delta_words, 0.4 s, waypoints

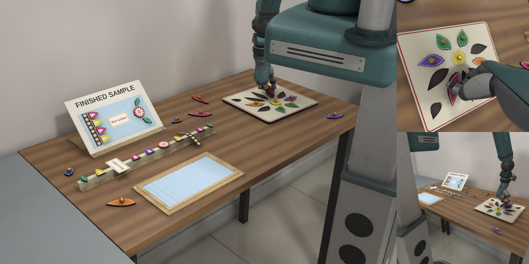R 243 633 1498, 22 80 56, -29 60 -75, 0, tips 45 46 119, 21 45 120, 5 40 64. Base. Camera 671, 0 48 88, 100 0 0

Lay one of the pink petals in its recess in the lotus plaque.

R left 1 down 7 away 1 ccw 1t498501500i500500500m500500500 B500500500
